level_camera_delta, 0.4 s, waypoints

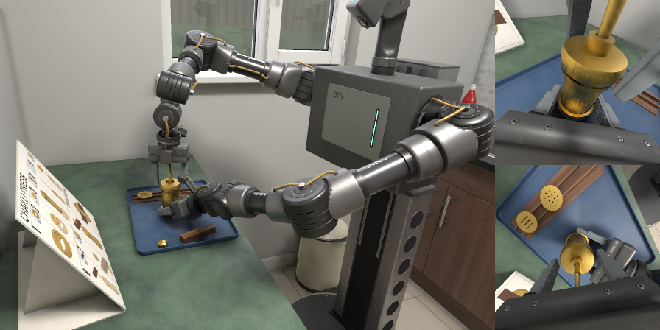R -208 465 966, 0 100 0, 100 0 -5, 72. L -209 553 967, -70 46 54, 61 0 79, 63. Camera 577, 2 38 92, 100 -5 0

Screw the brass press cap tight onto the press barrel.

R500500500500380500500 L500499500500500501491
